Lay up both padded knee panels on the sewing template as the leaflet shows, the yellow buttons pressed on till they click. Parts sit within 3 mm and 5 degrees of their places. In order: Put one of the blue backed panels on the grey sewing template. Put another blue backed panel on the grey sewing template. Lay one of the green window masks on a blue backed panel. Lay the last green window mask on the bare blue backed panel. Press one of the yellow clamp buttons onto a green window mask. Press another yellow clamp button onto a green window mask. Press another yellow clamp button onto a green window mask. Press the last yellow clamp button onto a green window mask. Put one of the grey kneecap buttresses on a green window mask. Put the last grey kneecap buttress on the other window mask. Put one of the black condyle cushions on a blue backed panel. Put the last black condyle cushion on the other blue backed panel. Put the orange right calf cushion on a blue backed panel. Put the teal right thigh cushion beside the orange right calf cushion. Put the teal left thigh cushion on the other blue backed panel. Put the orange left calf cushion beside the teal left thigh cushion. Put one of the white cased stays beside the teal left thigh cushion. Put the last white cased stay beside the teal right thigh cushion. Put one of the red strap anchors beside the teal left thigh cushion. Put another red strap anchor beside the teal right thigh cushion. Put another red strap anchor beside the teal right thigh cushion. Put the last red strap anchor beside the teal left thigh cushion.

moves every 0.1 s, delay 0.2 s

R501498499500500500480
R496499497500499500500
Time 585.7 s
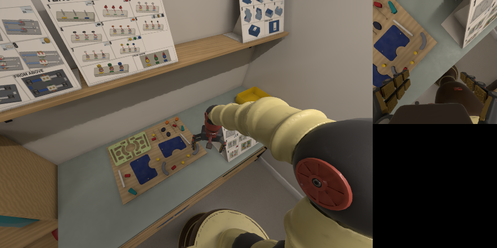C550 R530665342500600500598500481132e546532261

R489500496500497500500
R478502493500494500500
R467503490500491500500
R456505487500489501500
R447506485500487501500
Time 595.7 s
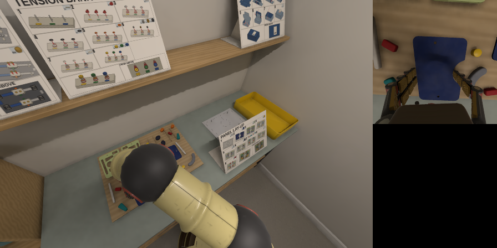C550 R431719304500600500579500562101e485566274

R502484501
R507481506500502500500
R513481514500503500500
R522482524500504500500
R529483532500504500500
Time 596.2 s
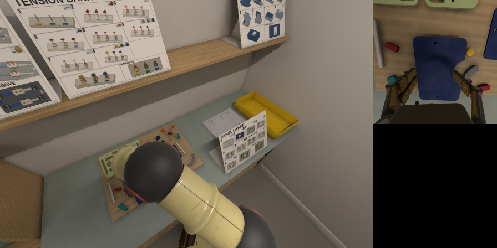C550 R433713306500600500580500560101e488562273

R536485539500504500500
R540487543501503499500
R544489545501502499500
R545491545501502499500
R545492545
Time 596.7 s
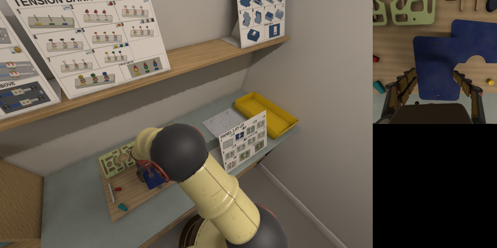C550 R449706325499600499583501555101e499557280

R546493545501502499500
R546494544
R547495544
R547495543
R548496543
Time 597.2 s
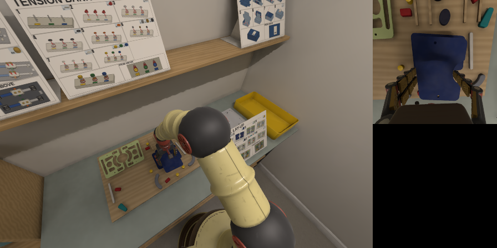C550 R473703349499600499585501553101e512556290

R549497543
R550498541
R550498541501499499500
R550499540
R550499540501498499500
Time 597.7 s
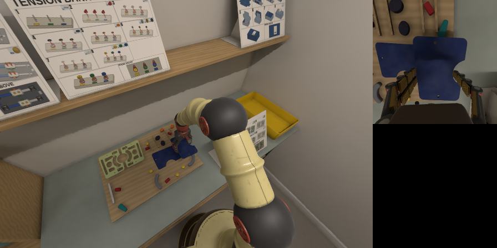C550 R497702371499600499585501553101e524559301

R551500540501498499500
R551501539501498499500
R552502538501498499500
R552502537501497499500
R553503536501497499500
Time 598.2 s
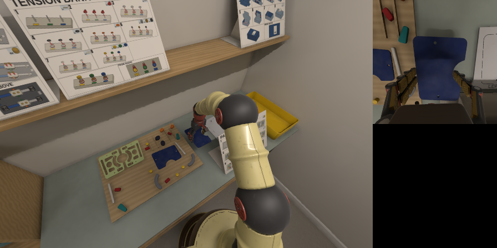C550 R526703394500600499583501556101e539567315

R553504536501497499500
R553505535
R551507533501498500500
R547508530501498500500
R540510524501498499500
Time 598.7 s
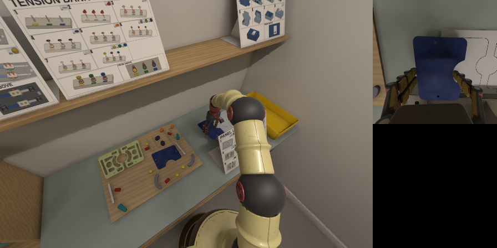C550 R553706413500600499580501560101e552580326

R532510518
R522510512
R512509507
R506507502
R502503499501501500500
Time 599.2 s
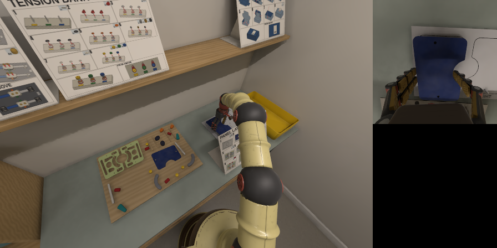C550 R567712422500600499579500562101e559589331

hold
hold
R501498499
hold
hold
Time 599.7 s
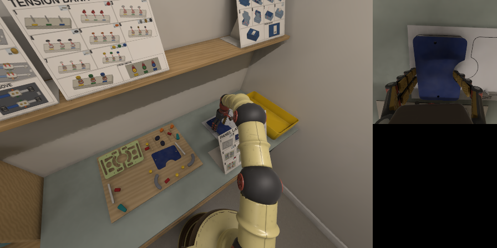C550 R567713423500600500579500561101e559591332

hold
hold
R499498500500499500500
R498498502
hold
R500499501
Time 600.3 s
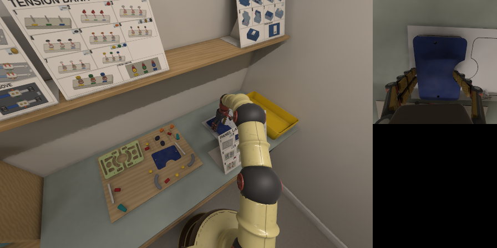C550 R567713423500600500579500561101e559591333

R500501500
R500504499
R501505498
R501506498
R501506499
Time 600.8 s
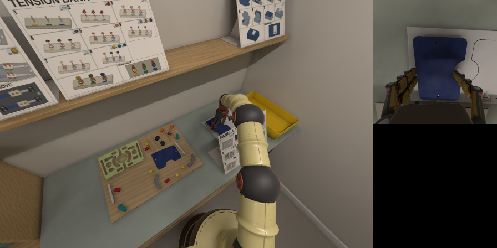C550 R567715424500600500579500561101e559593333

R501505499
R501503499
R501501499
hold
hold
